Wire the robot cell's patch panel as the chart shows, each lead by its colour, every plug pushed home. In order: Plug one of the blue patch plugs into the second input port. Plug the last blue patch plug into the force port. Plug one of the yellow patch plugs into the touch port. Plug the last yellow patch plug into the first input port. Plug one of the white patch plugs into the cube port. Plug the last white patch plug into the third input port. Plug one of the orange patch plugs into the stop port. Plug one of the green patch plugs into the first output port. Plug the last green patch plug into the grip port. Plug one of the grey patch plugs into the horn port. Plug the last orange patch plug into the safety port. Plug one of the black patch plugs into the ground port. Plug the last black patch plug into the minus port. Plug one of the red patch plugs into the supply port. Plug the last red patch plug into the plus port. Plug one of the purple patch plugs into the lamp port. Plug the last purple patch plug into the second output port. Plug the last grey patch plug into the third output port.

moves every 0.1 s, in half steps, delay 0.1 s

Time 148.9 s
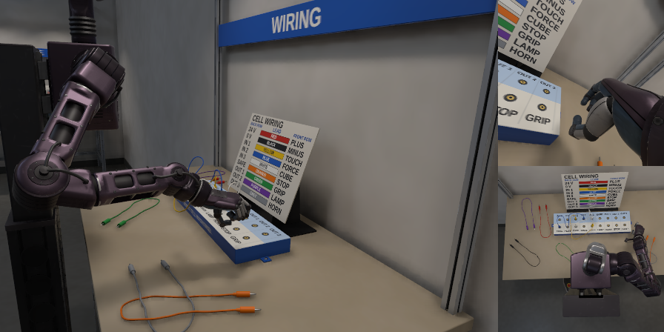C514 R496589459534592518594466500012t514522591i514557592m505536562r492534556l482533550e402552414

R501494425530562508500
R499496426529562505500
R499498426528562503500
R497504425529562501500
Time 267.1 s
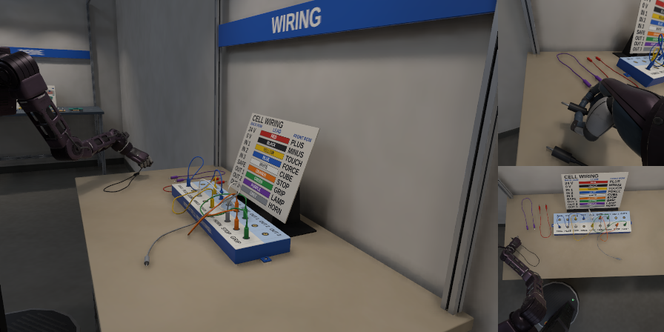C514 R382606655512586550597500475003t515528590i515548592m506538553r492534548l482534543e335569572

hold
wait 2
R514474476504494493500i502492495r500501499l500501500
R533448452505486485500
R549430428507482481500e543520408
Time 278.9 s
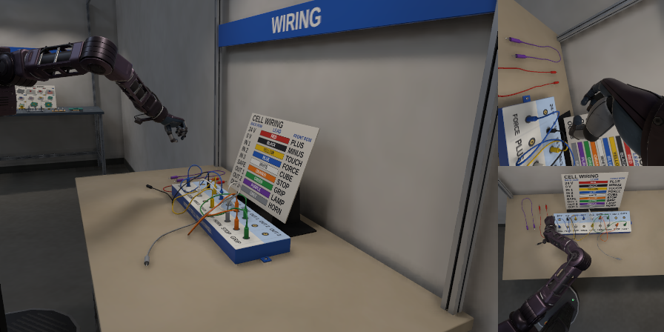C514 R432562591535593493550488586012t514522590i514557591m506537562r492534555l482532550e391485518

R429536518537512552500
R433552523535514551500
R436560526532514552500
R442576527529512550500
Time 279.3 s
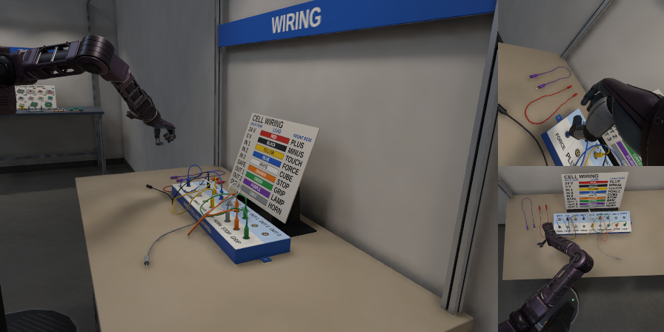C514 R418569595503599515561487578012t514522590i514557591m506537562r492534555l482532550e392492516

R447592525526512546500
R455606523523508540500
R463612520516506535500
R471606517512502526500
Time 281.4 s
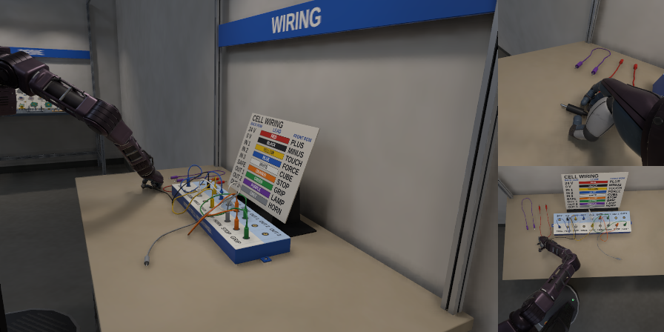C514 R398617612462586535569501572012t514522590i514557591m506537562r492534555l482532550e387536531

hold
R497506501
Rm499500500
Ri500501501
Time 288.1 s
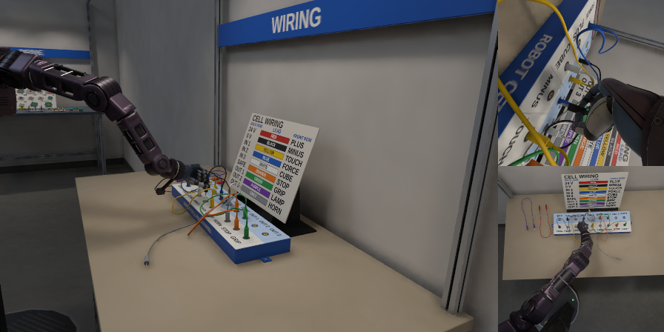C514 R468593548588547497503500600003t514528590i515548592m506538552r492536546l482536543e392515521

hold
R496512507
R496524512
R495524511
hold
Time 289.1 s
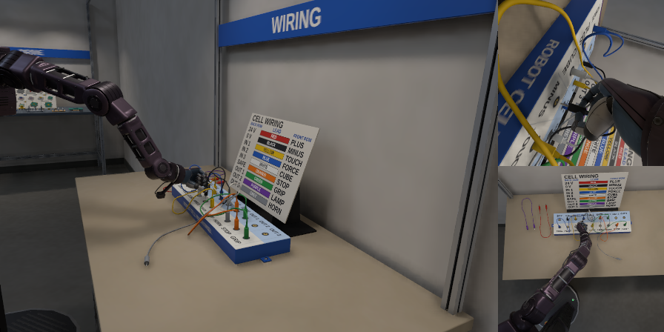C514 R468596549588547497503500600003t514528590i515548592m506538552r492536546l482536543e392519523

R497506501
R497508501
R497508501
R497506501
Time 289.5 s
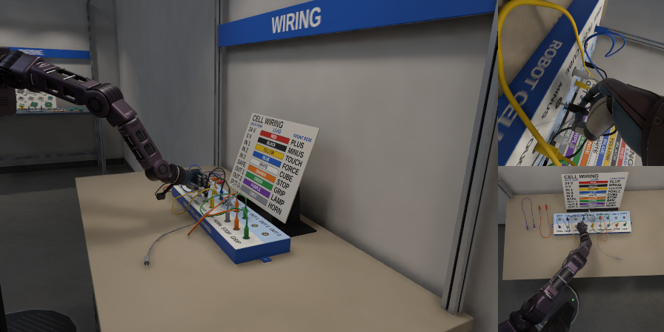C514 R468598549588547497503500600003t514528590i515548592m506538552r492536546l482536543e392520524

R497504501
R497504501
R497504501
hold
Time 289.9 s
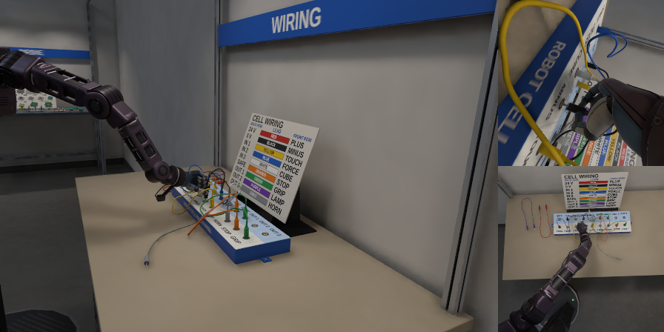C514 R468599549588547497503500600003t514528590i515548592m506538552r492536546l482536543e392522525

Rt502511495i502490494
Rt502513494i502488493
Rt503514493i503486492
Rt503516492i502484490
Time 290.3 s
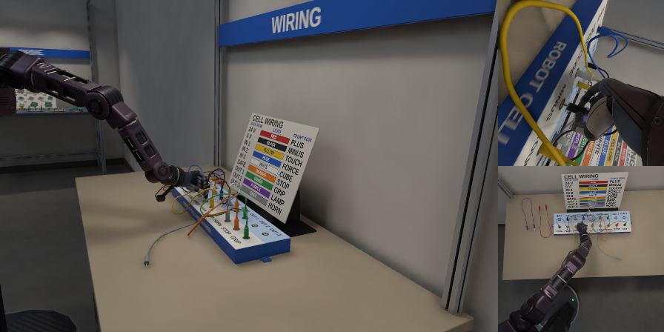C514 R468599549588547497504500600002t514529590i516548592m506538552r492536546l482536543e392522525

Rt504517490i503483488
Rt504519489i504482487
hold
hold
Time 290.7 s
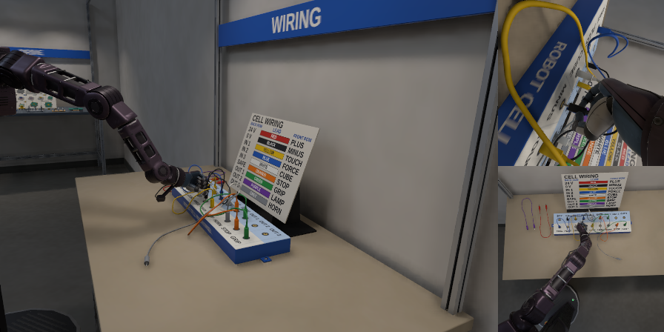C514 R468599549588547497504500600002t513529590i516548592m506538552r492536546l482536543e392522525

R495502497
R493506492
R493510492
R496514496
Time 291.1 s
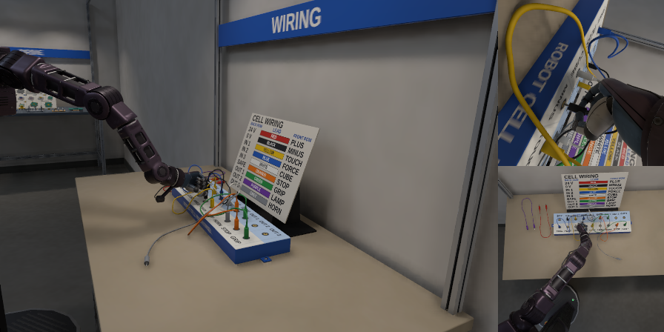C514 R468600548588547497503500600002t514529590i516548592m506538552r492536546l482536543e391523525

R496514498
R496518498
R496520498
R497522501
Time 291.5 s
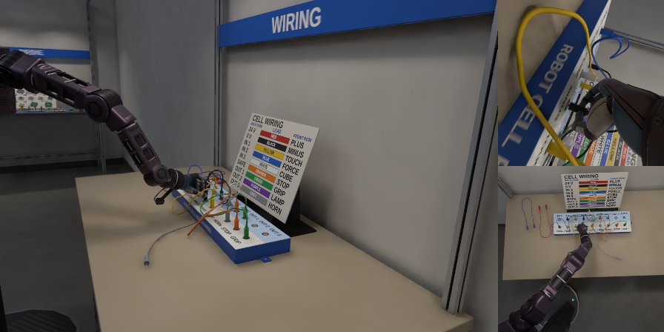C514 R467602548588547497503499600002t514529590i515548592m506538552r492536546l482536543e391525526

R498516499
hold
hold
hold
hold
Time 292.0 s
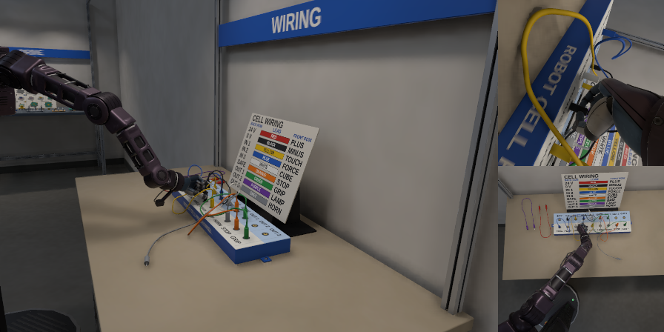C514 R468602548589546497504499600001t513529590i515548591m506538552r492536546l482536543e390527527

R497502501
R496494500
R496492500
R496492500i504482488
Rt502513493i503488492m500499502r500499501l500500501
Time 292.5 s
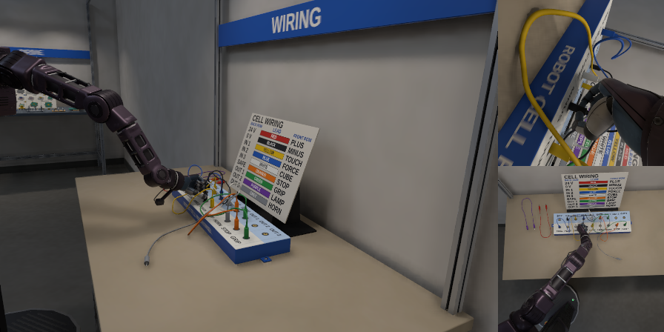C514 R467602548588547497504500600002t514529590i516548592m506538552r492536546l482536543e391524525

R494494499t500502499i500500497m500499505r500499503l501498504
R482486500t500494501i499508500m500498507r500498507
R466472501t500492501i499509500m500500505r500499505l501498506
R456452503t500491501i499509500m500500505
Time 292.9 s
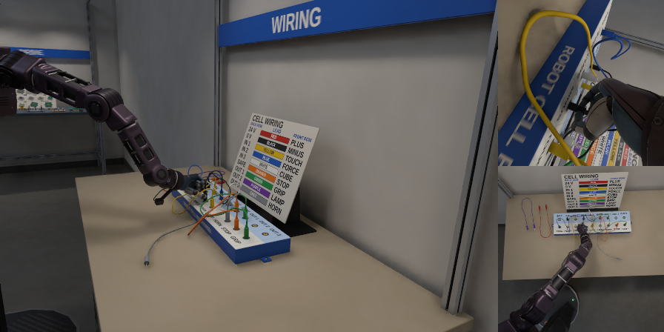C514 R466600548588547497504500600005t514527591i515552591m506537558r492534551l482534546e392520523

R454436502t500496500i500504500m500500504r500500502
R459426502i500501500
R463424502t500501499i500499500r500500502
R476446504
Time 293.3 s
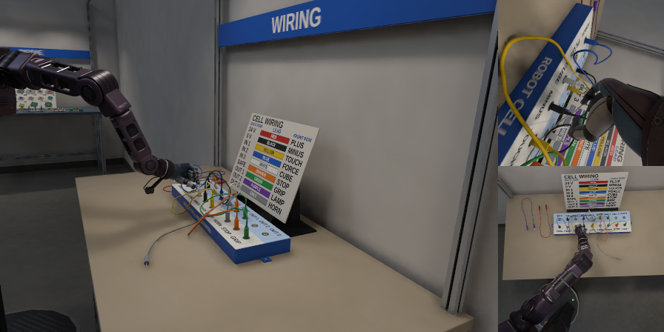C514 R458589548588547496504500600014t514521591i514558591m506536562r492534554l482533550e391505512

hold
Rr500500501
hold
hold
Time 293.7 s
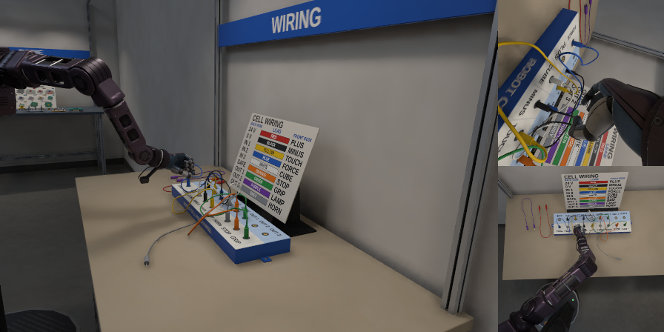C514 R456584548588547497504500600013t514521590i514558591m506536563r492534555l482533550e390503510

hold
R496498503
R499490524508500497500
R507468577526502493500
R512434651550506489500
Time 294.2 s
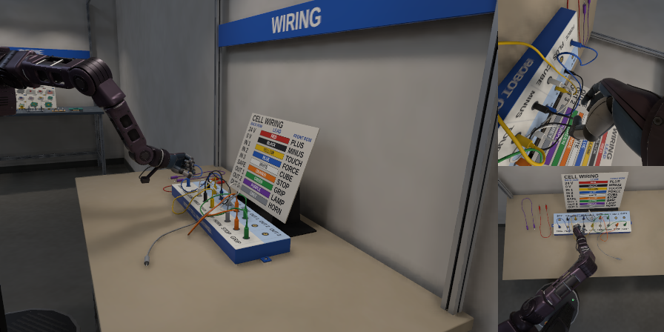C514 R457582553589545499504494600013t514521590i514558591m506536563r492534555l482533550e390503511

R512388715571514486500
R504342750590520489500
R489304749600526496500
R470286719599528507500
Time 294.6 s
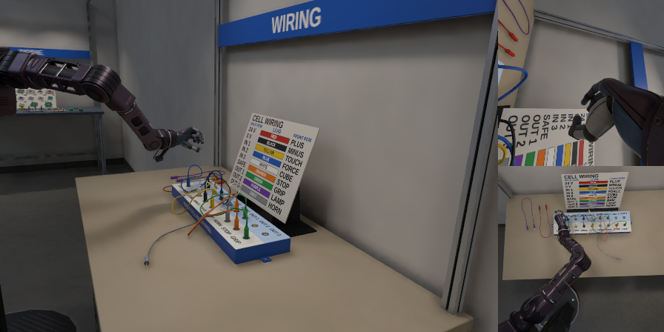C514 R458555596592537511513444582013t514521590i514558591m506536563r492534555l482533550e394509523

R455286683591528518500
R443308639576522526500
R443346597557514528500
R452390561539506524500e500502554
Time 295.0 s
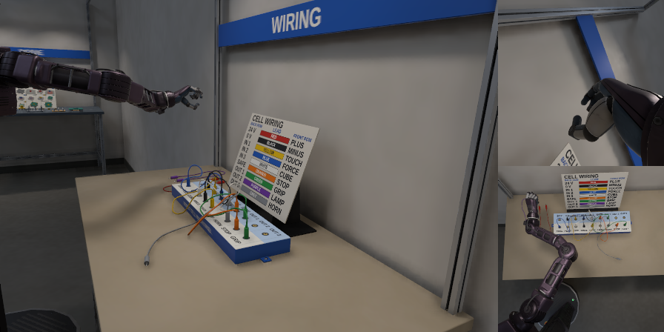C514 R449520625588544517535415540013t514521590i514558591m506536563r492534555l482533550e396510540

R471438532522502513500e499502529
R486476511509500504500e499504511
hold
hold
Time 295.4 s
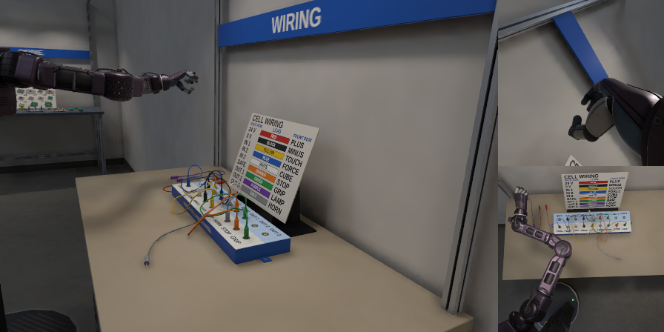C514 R445512629585548521541414531013t514521590i514558591m506536563r492534555l482533550e395510544

hold
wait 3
R499500497
hold
hold
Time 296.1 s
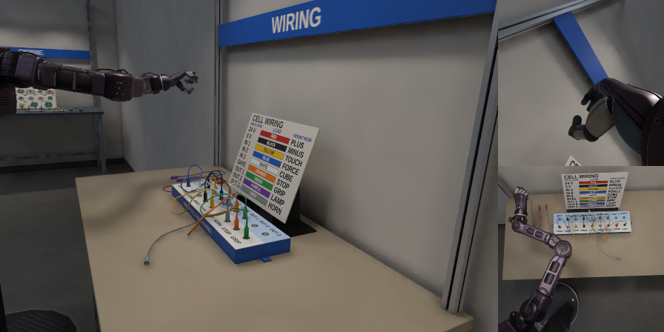C514 R445512629585548521540414532013t514521590i514558591m506536563r492534555l482533550e395511544

hold
B502498500
B510492500
B522482500
B534472500
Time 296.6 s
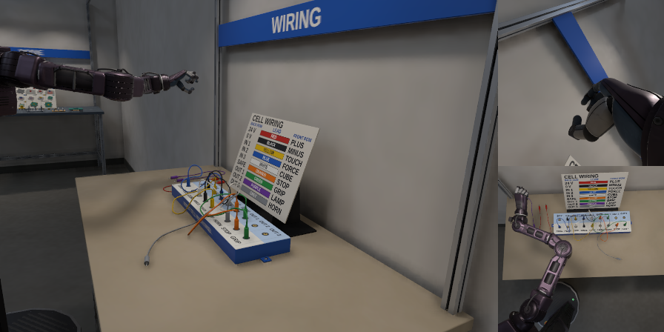C514 R447511630586547521540414531013t514521590i514558591m506536563r492534555l482533550e400511546

B541465500
B543464500
B540467500
B531474499
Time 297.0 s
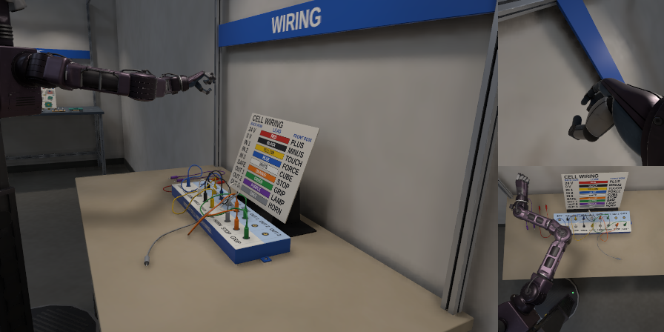C514 R468513641585548521541414532013t514521590i514558591m506536563r492534555l482533550e419511556

B519484500
hold
hold
hold
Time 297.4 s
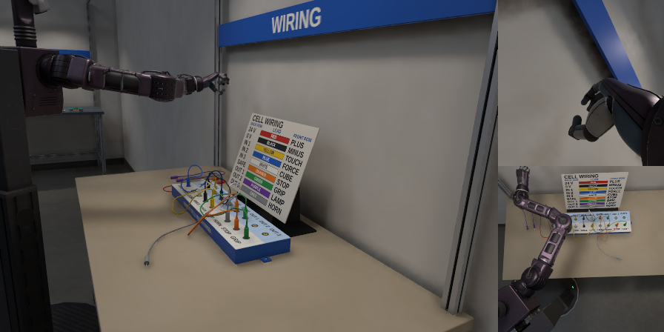C514 R475512645585548521540414532013t514521590i514558591m506536563r492534555l482533550e425510559

hold
hold
hold
hold
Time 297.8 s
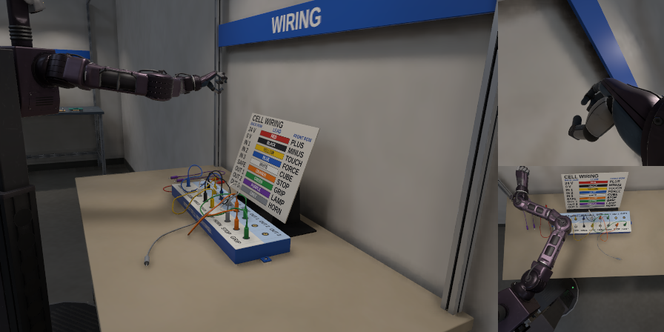C514 R475512645585548521540414532013t514521590i514558591m506536563r492534555l482533550e425511559

hold
hold
R498506499e501508498
R498522499e501522498
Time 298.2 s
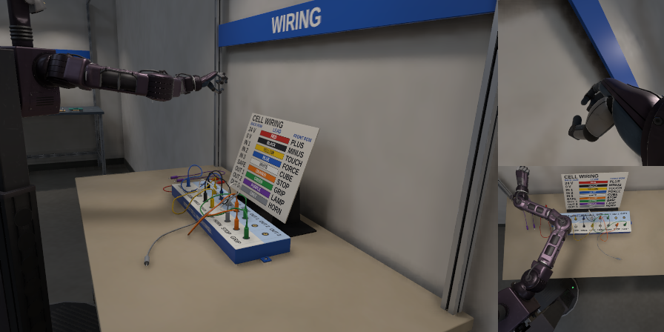C514 R474512645585548521540414531013t514521590i514558591m506536563r492534555l482533550e425511559

R498540499e500540500
R497550501e500550500
R497560501e498556499
R497554501e500550500
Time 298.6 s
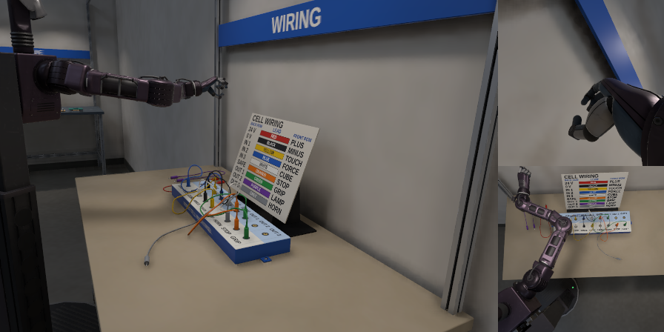C514 R475520645585548521540414532013t514521590i514558591m506536563r492534555l482533550e425519559

R498550499e501548498
R496546498e501548498
R496548498e501552498
R496540500e500548500
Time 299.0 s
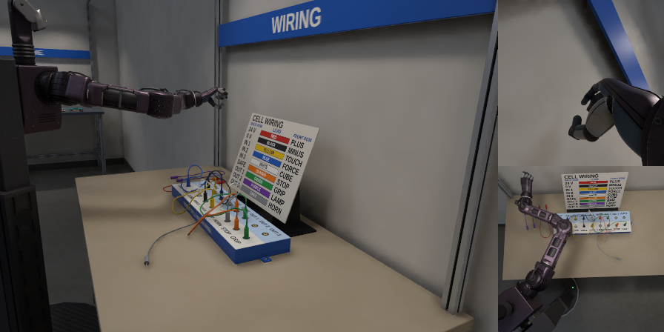C514 R475530644585548521540414532013t514521590i514558591m506536563r492534555l482533550e425529559

R497524501e500536500
hold
hold
hold
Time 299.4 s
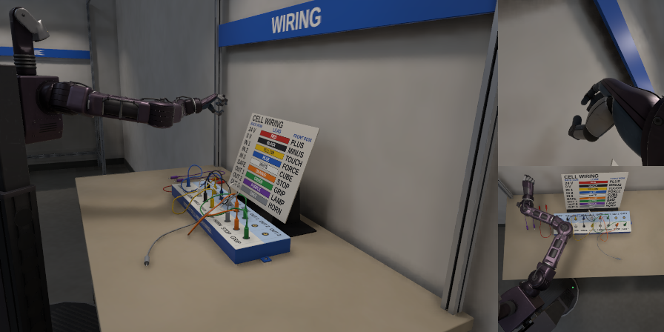C514 R475535645585548521540414532013t514521590i514558591m506536563r492534555l482533550e425533559

hold
hold
R503506504499486511500t500502500i500498500m500500499
R505514509499472524500t500505499i501496499m500500497r500500498l500500498
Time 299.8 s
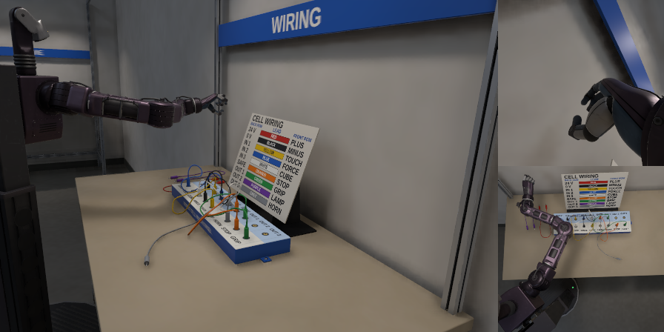C514 R475535645584549523541415533013t514522590i514557591m506537562r492534555l482533550e425533559

R505522513499462533500t500501500i500499500m499500500r500499500l500500501
R501530521505456536500t500499500r500500501l500500501
R495536524511452537500m500500502r500500501l500500501
R489540526515452537500
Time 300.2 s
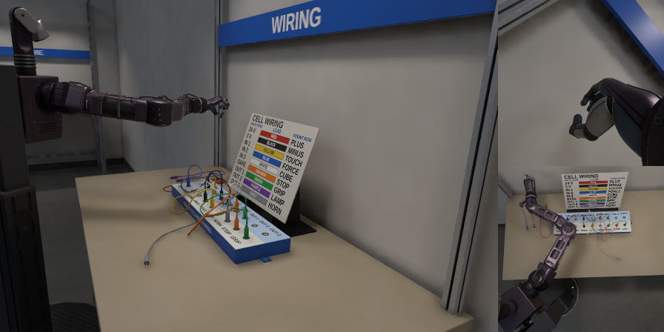C514 R475541649562565544549424543011t514523590i514556591m505536562r492534556l482533550e425531553

R482544527520454537500i500501500
R480548528524458537500
R477550529531462537500
R474548530533466536500
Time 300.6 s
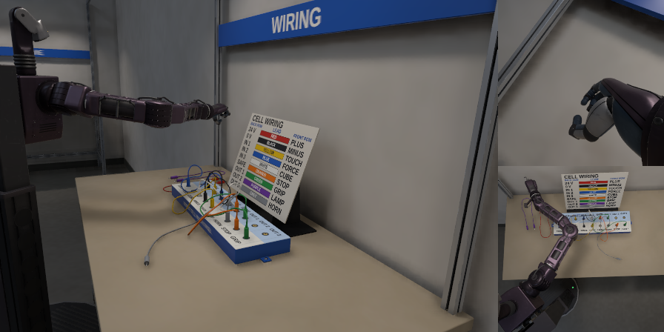C514 R471550655530567568554429546012t514522590i514557591m505536563r492534556l482533550e425533551

R474542525535474533500
R475536519534482530500
R478530514537492529500
R480524508541500529500
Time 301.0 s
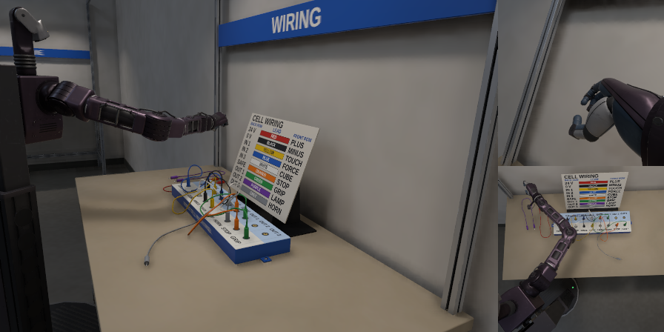C514 R466557660507554584562432538012t514522590i514557591m505536563r492534556l482533550e421548553

R484520501544510528500
R487516496545518527500
R491514491545528522500
R495512487544538519500
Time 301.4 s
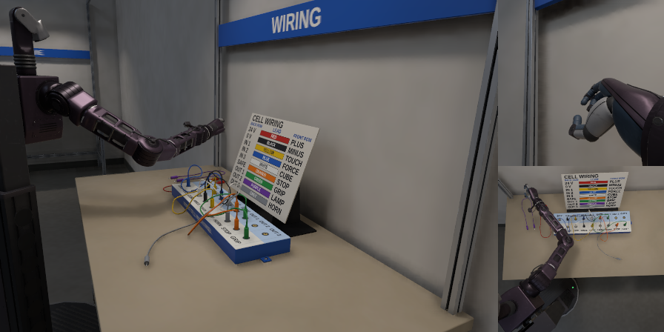C514 R463560660508529595577437513012t514522590i514557591m505536563r492534556l482533550e409571558

R499516479539546517500
R502520474530552515500e366588599
R505526471520556514500e371560608
R511532470511560519500e378532616
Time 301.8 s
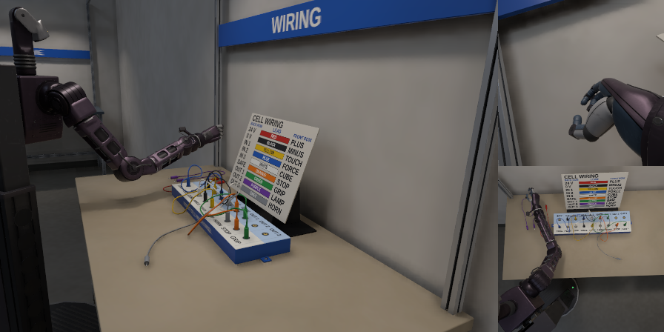C514 R465564655536512593581447476012t514522590i514557591m505536563r492534555l482533550e385588574

R514540467501560525500e398508608
R514544467494558530500e426492586
R513548464489554535500e466488550
R512548466486550538500e498490521
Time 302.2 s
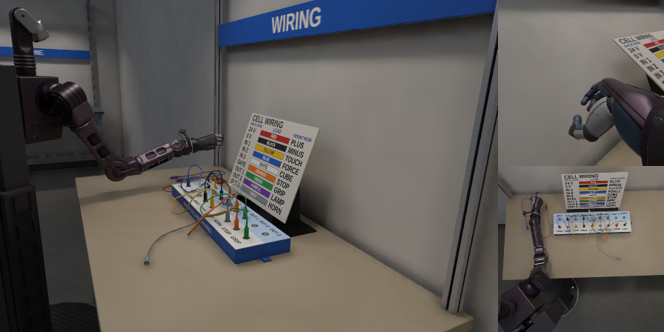C514 R469574647563524574575460448012t514522590i514557591m505536563r492534555l482533550e371589589

R508552466483546543500e518490509
R503554466483542548500e514484520
R496558467484536550500
R488562470483532552500
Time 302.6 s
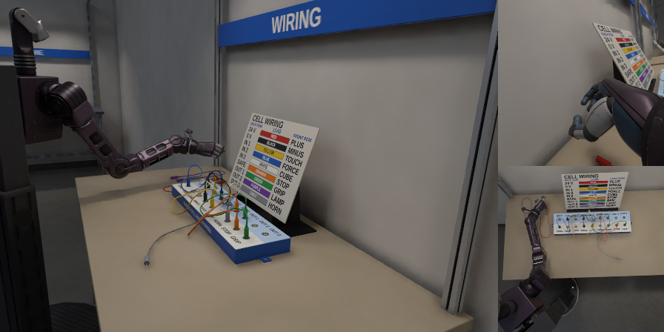C514 R471586640570551551568475431012t514522590i514557591m505536563r492534555l482533550e372587593

R479566474485528553500
R472566475487526554500
R468560480490520548500
R466550483493516541500
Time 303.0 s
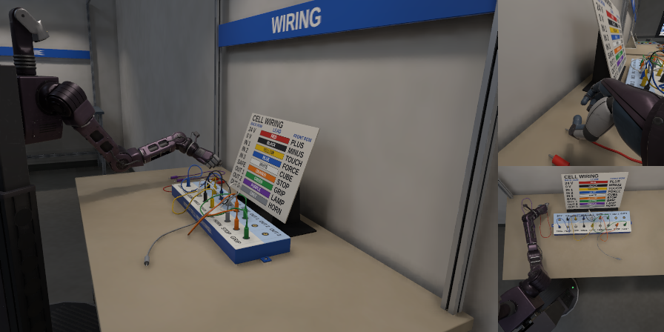C514 R466599634555576535561491422012t514522590i514557591m505536563r492534555l482533550e372583600

R466540488495510533500
R470532489496508527500
R480520495498504517500
R490508497
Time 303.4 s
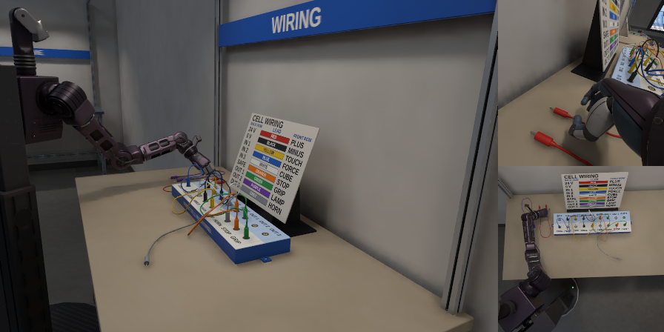C514 R460606632542586530558500418012t514522590i514557591m505536563r492534556l482533550e371581602

hold
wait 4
R500496500
hold
hold
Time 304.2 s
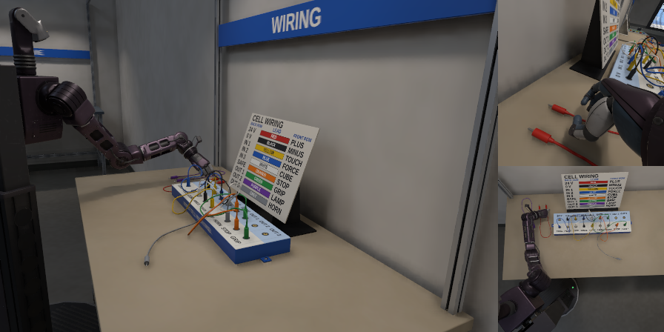C514 R460606632542586530558500418012t514522590i514557591m505536563r492534555l482533550e371581602

hold
R518514504500502500500
R535528511
R546538516501502498500
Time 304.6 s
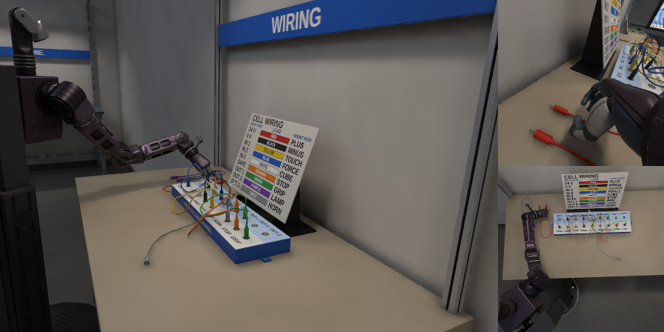C514 R463609633542586529557500418012t514522590i514557591m505536563r492534555l482533550e374579603

R539538515501502498500
R529536510
R517530506
R507524504
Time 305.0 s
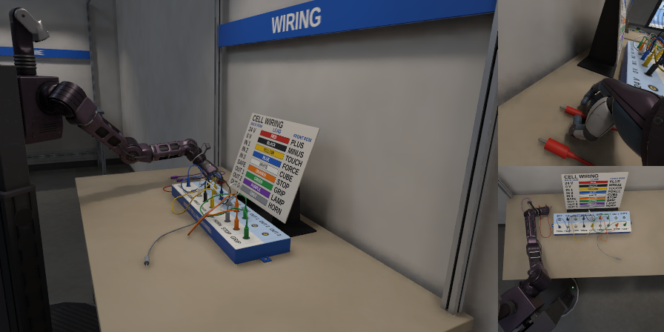C514 R470616636543586529556500417012t514522590i514557591m505536563r492534555l482533550e382575603

R503520504
R500512500
hold
hold
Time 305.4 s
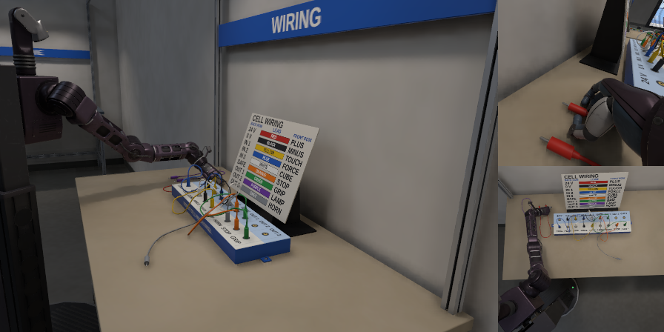C514 R471618636543585529556500417012t515522590i515557591m505537562r492534555l482533550e384574602

Rt499504501i500496501
hold
Ri500496501
Rt500503500i501495500
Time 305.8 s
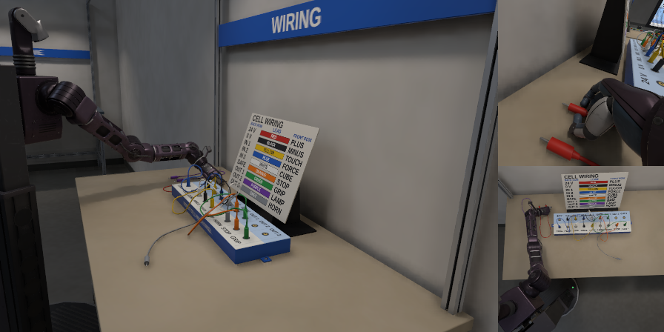C514 R471618636543585529556500417008t515525591i515553592m505537563r492534555l482533550e384574602

Ri501495500
Ri501495500
Rt499497500i500495500
Rt499503498i500496498m500500499
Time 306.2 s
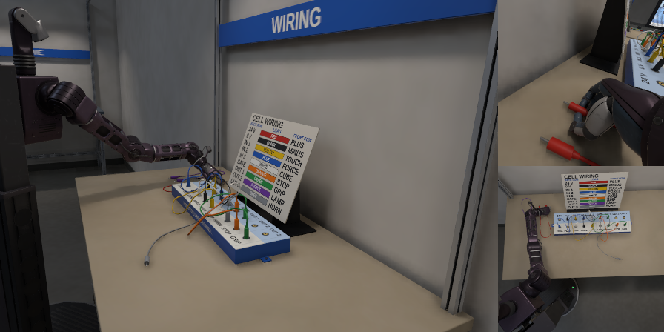C514 R471618636543585529556500417005t515526590i516549592m505537563r492534555l482533550e384574602

R497498501t500510496i501491495m500500497r500500498l500500498
R496488500t501517492i503486491
R496470500t502519490i504484489m500500497r500500497l501500498
R496452498t502515493i503487492m500500497l501500498
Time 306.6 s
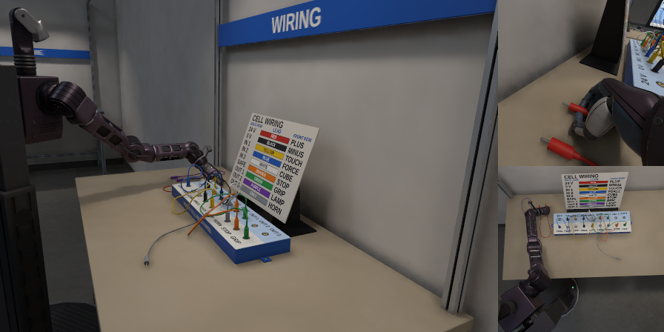C514 R471616636543586529556500417002t515528589i516547591m506537560r492534553l482533548e383574603

R498444499t501509496i502491495r500500498
R498444499t501508497i502493496m500500497r500500498l500500498
R498456499i501492496r500500498l500500498
R498474499m500500497r500500498
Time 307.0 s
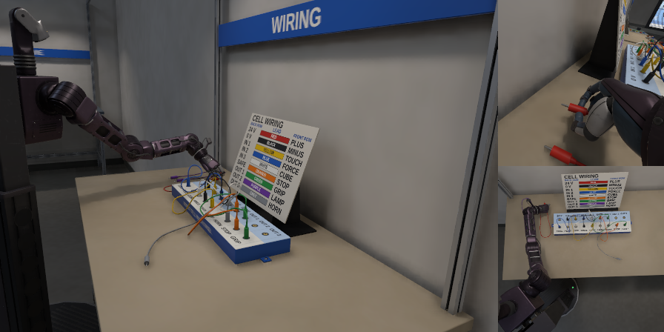C514 R471607636543586529556500417002t514528590i517547591m506537556r492534551l482533546e382574604

hold
R498496499m500500498r500500498l500501498
hold
hold
